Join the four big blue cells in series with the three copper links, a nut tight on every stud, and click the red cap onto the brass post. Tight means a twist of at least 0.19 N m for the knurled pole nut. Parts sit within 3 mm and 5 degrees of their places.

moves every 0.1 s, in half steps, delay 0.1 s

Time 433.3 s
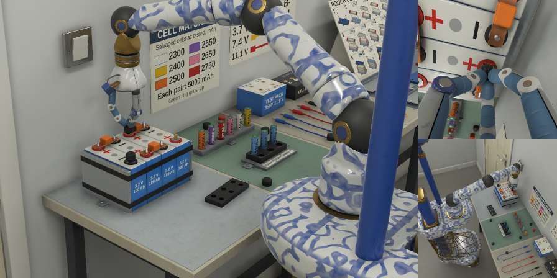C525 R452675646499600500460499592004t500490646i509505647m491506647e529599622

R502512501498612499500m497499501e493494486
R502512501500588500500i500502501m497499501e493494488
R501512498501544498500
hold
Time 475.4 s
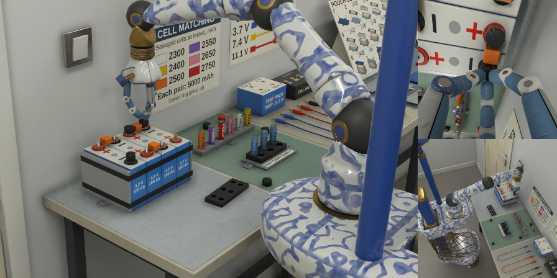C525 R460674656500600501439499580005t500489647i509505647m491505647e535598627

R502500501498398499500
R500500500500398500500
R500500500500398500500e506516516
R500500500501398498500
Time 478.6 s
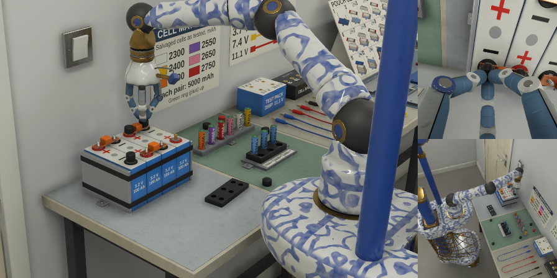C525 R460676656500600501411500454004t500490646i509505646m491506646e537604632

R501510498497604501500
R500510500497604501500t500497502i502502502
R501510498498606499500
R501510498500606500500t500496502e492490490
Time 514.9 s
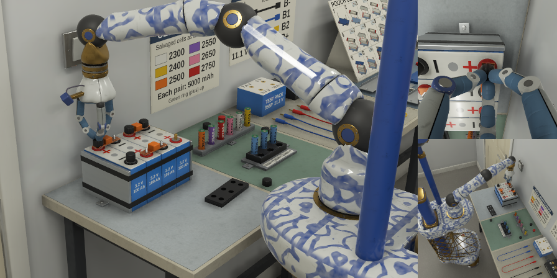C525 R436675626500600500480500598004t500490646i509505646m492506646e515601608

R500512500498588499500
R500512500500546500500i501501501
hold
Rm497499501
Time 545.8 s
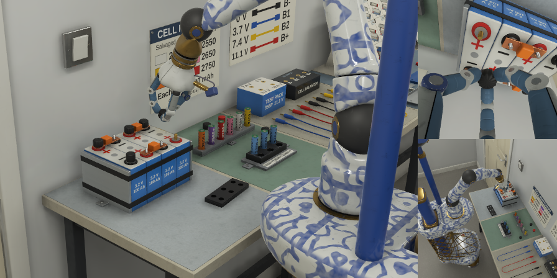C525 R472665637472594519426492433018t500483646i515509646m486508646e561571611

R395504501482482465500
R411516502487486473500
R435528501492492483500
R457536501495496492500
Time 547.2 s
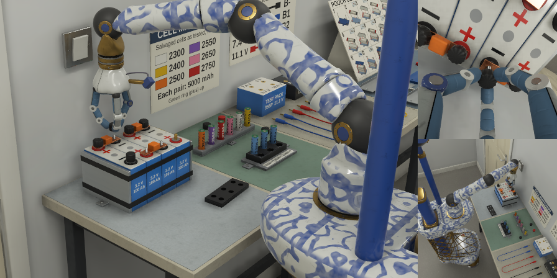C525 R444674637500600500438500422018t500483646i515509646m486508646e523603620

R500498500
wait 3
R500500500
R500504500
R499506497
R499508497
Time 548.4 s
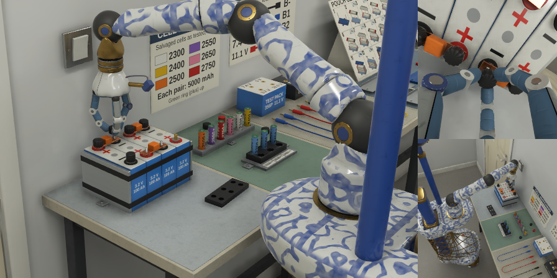C525 R444676636500600500438500422018t500483646i515509646m486508646e523603620

R500510500
R500508500
R500508500
R500510500
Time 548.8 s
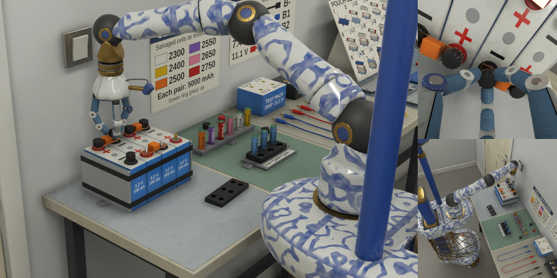C525 R444678636500600500438500422018t500483646i515509646m486508646e523604620

R500508500
R500504500
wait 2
Rt500508496i490494495m510494495
Rt500502499i497498499m503498499
Rt500499500i501500500m499500500
Rt500499500i501501500m499501500
Rt500499500i501501500m499501500
Rt500499500
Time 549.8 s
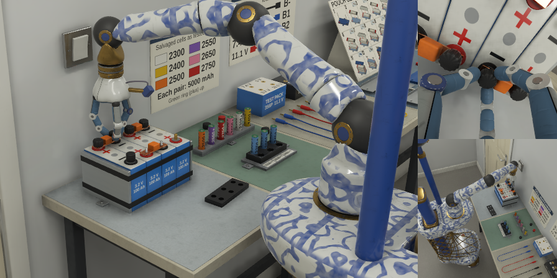C525 R444679636500600500438500422021t500481646i517509646m484509646e523605621

R500496500
R500480500
R500466500t500502501i498499501m502499501
R501470498t500508501i493496501m503498501
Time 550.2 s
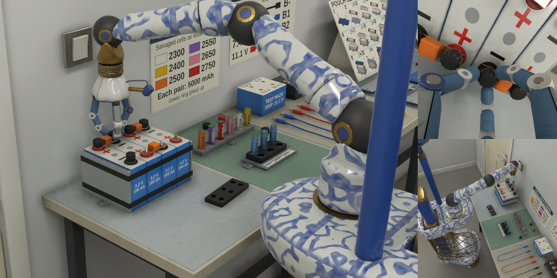C525 R444677636500600500438500422023t500480646i518510646m484509646e523603620

R503484499500492500500t500507500i496498500m504498500
R502496501500458500500t500506500i494497500m505497500e505508510
R500500500500424500500t500502499i497499498m502499499
R500500500500408500500t500506497i491495495m508496496
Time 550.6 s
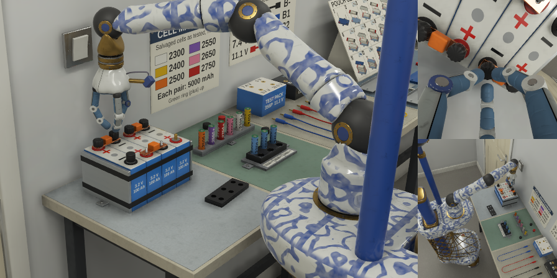C525 R444674636500600500456500410010t500488647i512507647m488507647e524604621

R500500500500406500500t500501500i498499500m502499500
R500500500500406500500t500503499i496497498m505497498
R500500500500406500500t500506497i492495495m508495495
R501500498500406500500t500511495i487493492m513493492e504514512
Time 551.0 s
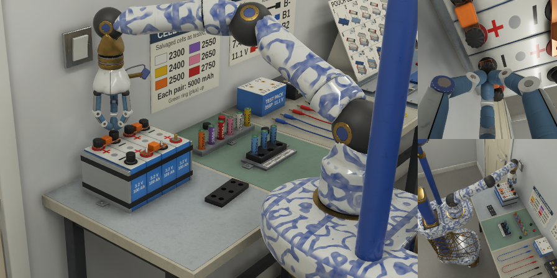C525 R444674636500600500515500401002t500490646i508504645m492505645e524605623

R502500501500406500500t500499501i501501501m499501501
R501500503500406500500t500499501i500500501m500500501
R500500500502414501500t500497501i503502502m497502502
R501500498502448501500t500498501
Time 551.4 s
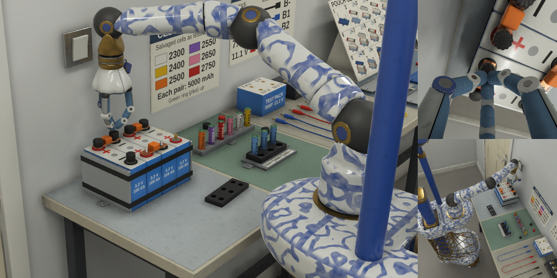C525 R444674636500600500576500435001t500491646i507504645m493504645e524608625

hold
hold
R500500500
R500510500
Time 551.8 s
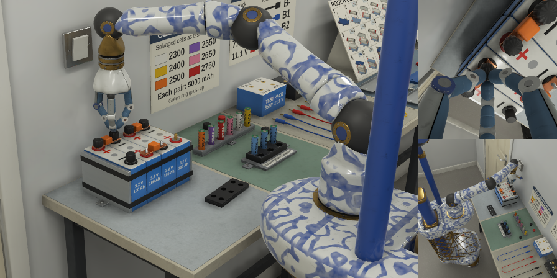C525 R444674636500600501589500454005t500489647i509505646m491505646e525608625

R498520499500508500500
R498516499500546500500
R500510500498586499500e497502498
R500510500498606499500i500500501
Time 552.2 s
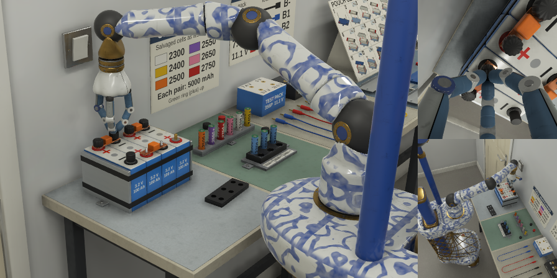C525 R444675636499600501576501435005t500490646i509505646m491506646e524608625

R500510500498612499500m499499501
R500510500500612500500
R500510500500612500500t500499501i500501501
R500510500498612499500m498500501e495494492
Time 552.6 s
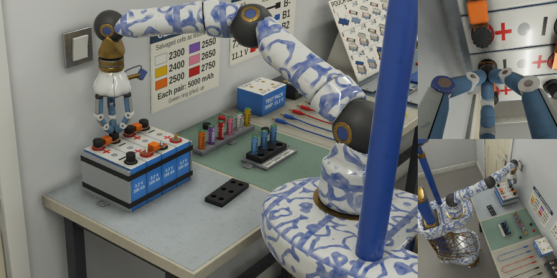C525 R444675636500600501515501401004t500490646i509505646m492505646e524606623

R500512500498612499500e495496492
R500512500498612499500e496494491
R500512500500612500500e495492490
R498512499500612500500
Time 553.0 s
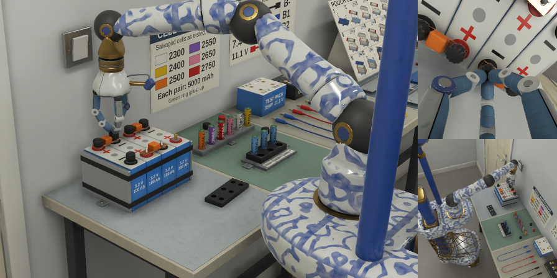C525 R444675636500600500430500429004t500490646i509505646m491505646e523603620

R498512499500612500500i500502501
R500512500497612501500m498500501
R499512502497612501500t500498501i501502501
R499512502500612500500
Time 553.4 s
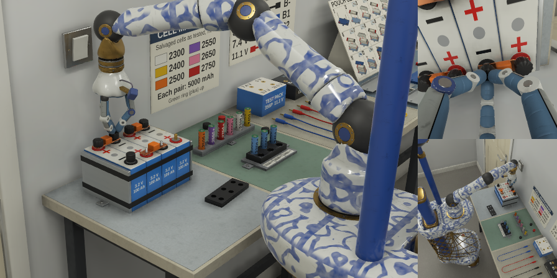C525 R444675636500600500400500504004t500490646i509505646m491505646e522600617

R498512499500612500500e493494488
R500512500500612500500e496496491
R499512502500610500500
R499512502500610500500m497500501
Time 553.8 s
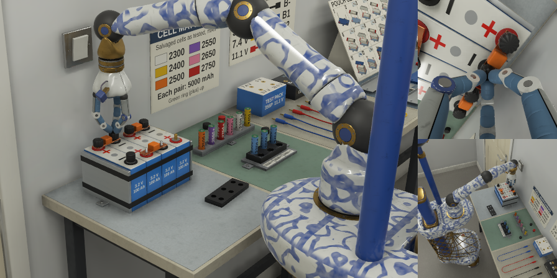C525 R444675636500600501435500576004t500490646i509505646m491505646e521598613

R500512500500612500500
R500512500500612500500i501502502
R500512500500604500500t500497502m497500502
R500510500500566500500
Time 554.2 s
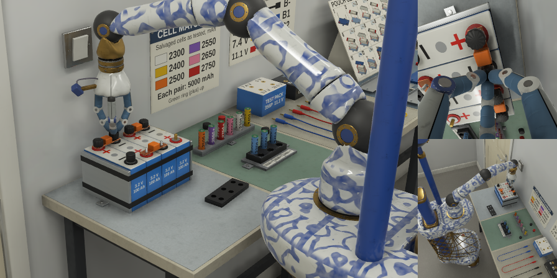C525 R444675636500600501510499599004t500490646i509505646m491505646e519597609

R500512500500526500500
Ri502503501
hold
R500510500
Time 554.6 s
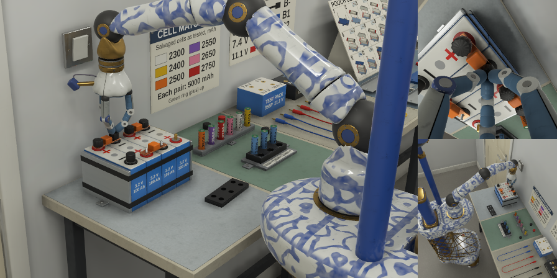C525 R444675636499600501530500595004t500490647i509505647m491505647e519596609

R500500500t500496501
R500492500498492499500i502502501m496500501
R500490500500454500500t500499500
R501494503500414500500t500502499i500499499m500500499e507506519
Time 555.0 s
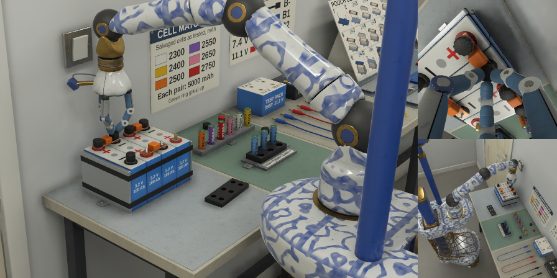C525 R444674636500600500523500597010t500487648i510507648m488505648e519596609

R500498500500394500500i499498499m502500499
R500500500500390500500
R501500498500390500500t500501500m502500500
R500500500500390500500
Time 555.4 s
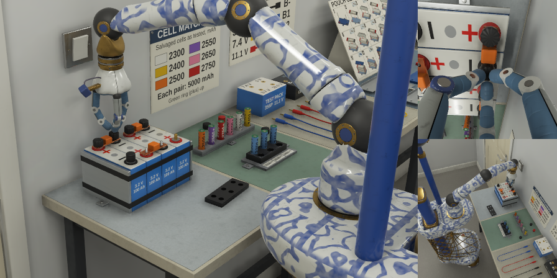C525 R444674636500600500448500586007t500489647i510506647m490505647e521597612

R500500500500390500500m501500500e509512520
R500500500501390498500
R502500501501392498500
R500500500500392500500
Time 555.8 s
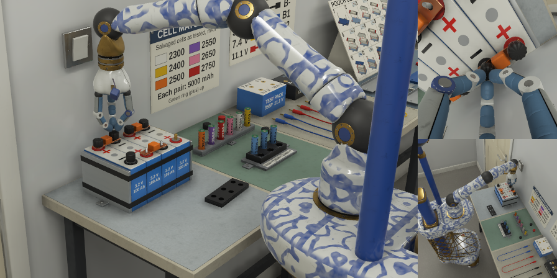C525 R444674636500600500402500520006t500489647i510506647m491505647e522599616

R500500500500390500500
R500500500500390500500
R500500500500390500500e505516518
R500500500500390500500
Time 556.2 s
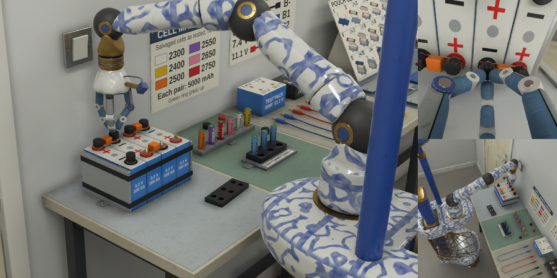C525 R444674636500600500425500434006t500489647i510506647m491505647e523602620

R500500500500390500500
R500500500500390500500
R500500500501390498500
R502500501501390498500e501516513
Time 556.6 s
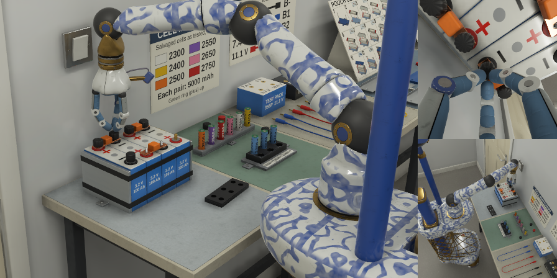C525 R444674636500600500487500401006t500489647i510506647m491505647e524604622

R501500498500390500500
R500500500500390500500
R500500500500390500500
R500502500500398500500
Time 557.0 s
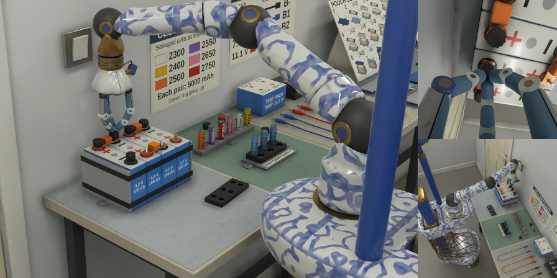C525 R444674636500600500572500430006t500489647i510506647m491505647e524608624

R502510501500436500500e504516512
R500518500500484500500e505512508
R498514499500542500500e501500498
R500512500500588500500e500494496
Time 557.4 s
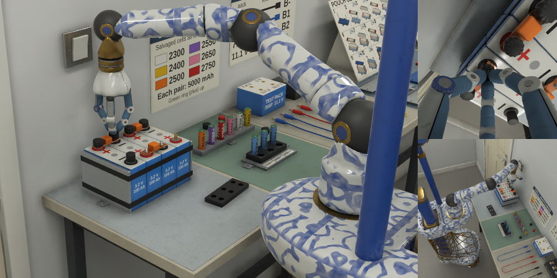C525 R444675636500600500586500449005t500489647i510505647m491506647e524610626

R500512500500608500500e499492494
R500512500500612500500
R500512500498612499500
R500512500498612499500m499500500
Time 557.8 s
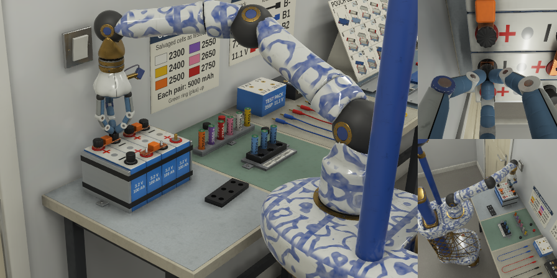C525 R444675636500600501525501403005t500489647i510505646m491506646e524607624

R500512500498614499500
R500512500500614500500
R500510500500612500500e495494492
R500510500498612499500i499500501m499499501
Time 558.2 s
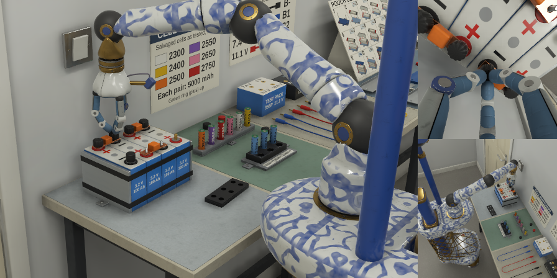C525 R444675636500600501438501422005t500490646i509505646m491506646e523603621

R500510500497612501500
R498510499500614500500
R499512502500614500500
R499512502500612500500t500499501
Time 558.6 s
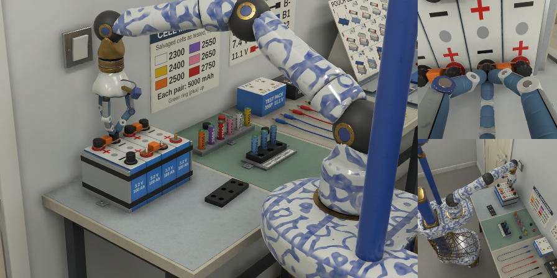C525 R444675636500600501402500483004t500490646i509504646m491505647e522601618

R500512500498612499500i501502501e495498492
R500512500498612499500
R500512500500614500500t500498501
R500512500500614500500
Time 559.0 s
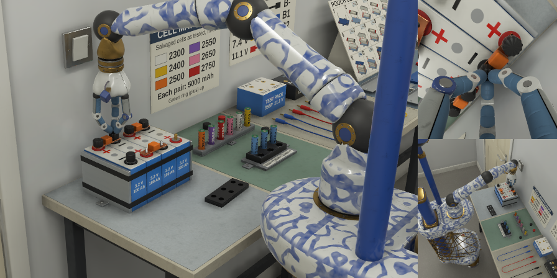C525 R444675636500600500420500560004t500490647i509505647m491506647e521600615

R500512500500612500500
R500512500500612500500
R500512500500612500500t500497501
R500512500500606500500
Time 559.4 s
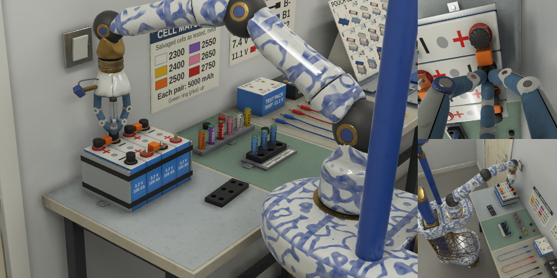C525 R444675636500600501500499600004t500490646i509505647m491506647e519597610

R500512500500568500500i501502501m498499501
R500510500500526500500t500497501
hold
hold
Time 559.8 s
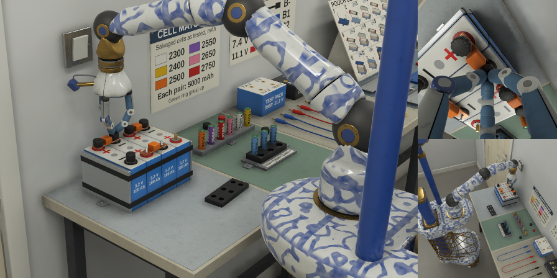C525 R444675636500600501529499596004t500489646i509504647m491505646e519596609

R500500500t500497501i502503501
R500492500498494499500m497499501
R500490500500456500500t500499501i501503501e507502512
R500492500500414500500t500501500i499500500m500501500e510504518
R500498500500396500500t500502499i499499499m501501499e509506520
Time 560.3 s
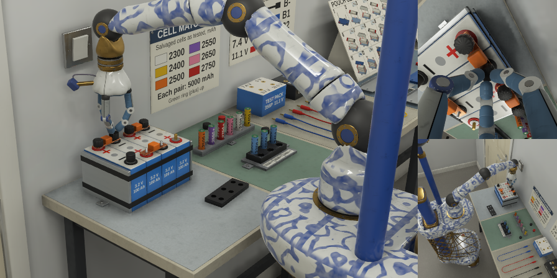C525 R444674636500600501516499599009t500487647i510507647m489504647e519596610

R500500500500390500500i499498499m502501499
R500500500500390500500
R500500500500390500500
R500500500500390500500
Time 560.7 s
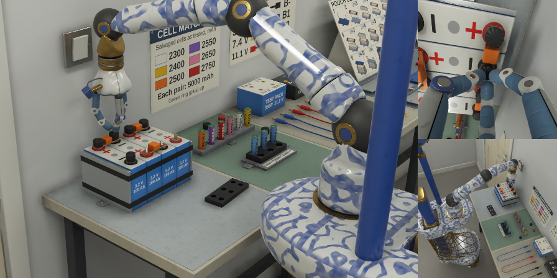C525 R444674636500600501440499580006t500489646i509506647m490505647e521598613

R502500501500390500500
R500500500501390498500
R500500500501390498500e503518518
R500500500500390500500
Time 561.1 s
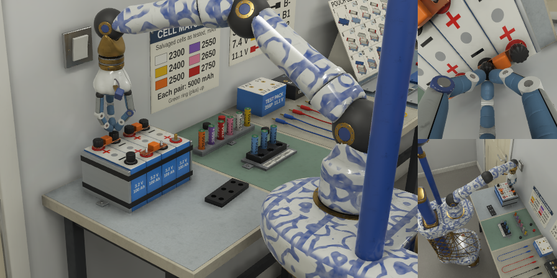C525 R444674636500600501400500510006t500489646i509505647m491506646e522599616

R502500501500392500500
R500500500501390498500
R500500500501390498500
R500500500500392500500
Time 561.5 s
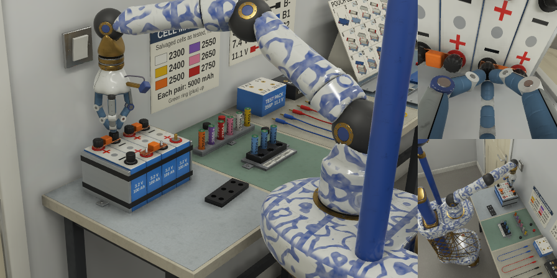C525 R444674636500600501425500433006t500489646i509505647m491506646e523602619

R500500500500390500500e504516517
R500500500500390500500
R500500500500390500500
R501500498500390500500
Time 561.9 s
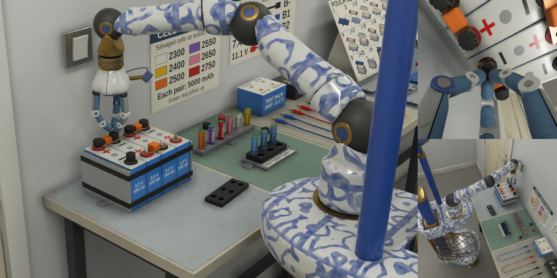C525 R444674636500600500498500400006t500489646i509505647m491506646e524605623

R501500498501390498500
R500500500500390500500e502516511
R500502500500398500500
R502510501500436500500
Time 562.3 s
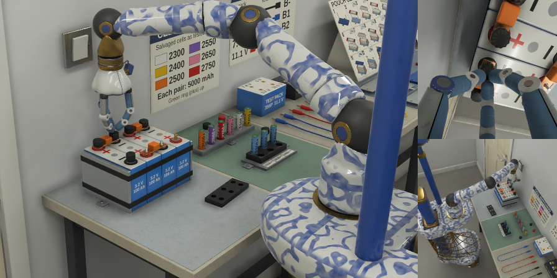C525 R444674636500600500578500438006t500489646i509505647m491506646e524609625

R500518500500484500500
R500514500500542500500
R500510500500588500500
R497510501500608500500t500501500e499494494
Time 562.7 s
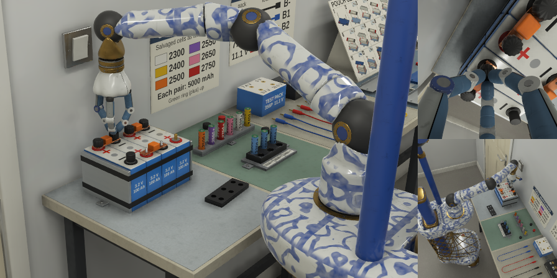C525 R444676636500600500576500435005t500488647i509504646m491505646e524608624

R499510502500612500500m499500501e499494494
R499510502500614500500i500502501e498492492
R499510502500614500500t500501500e496490491
R499510502500612500500i500503502m498500502e496490491
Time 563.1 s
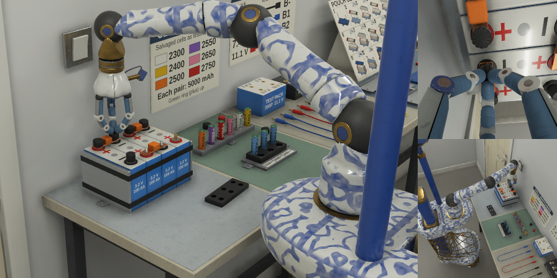C525 R444676636500600500505500400005t500489647i509504646m492506646e524606623

R499510502500612500500e495490490
R500510500500612500500m498499502
R499510502498614499500i501503502
R499510502498614499500t500501499
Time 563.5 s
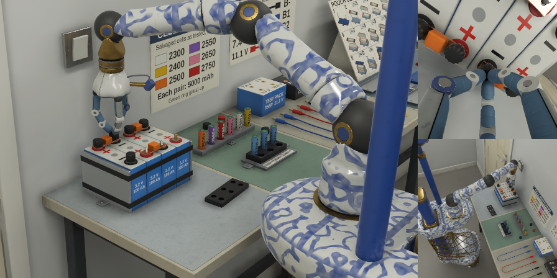C525 R444676636499600500430500428004t500489647i509504646m491506646e523603620

R499512502500612500500i501504501m497499501
R500512500500612500500t500502499
R500512500498612499500e495496490
R500510500498614499500i502505502e494498491
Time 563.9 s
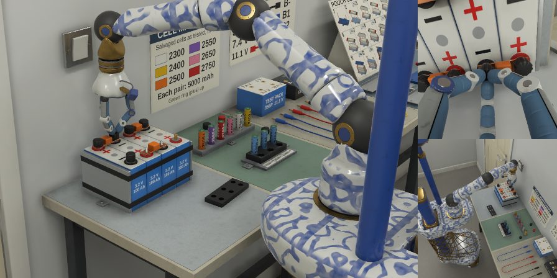C525 R444676636499600501400499492005t500489647i509504646m491505646e522600617

R500510500498614499500m497499502
R500510500500612500500
R500510500500612500500i502505502
R500510500498612499500m496499502
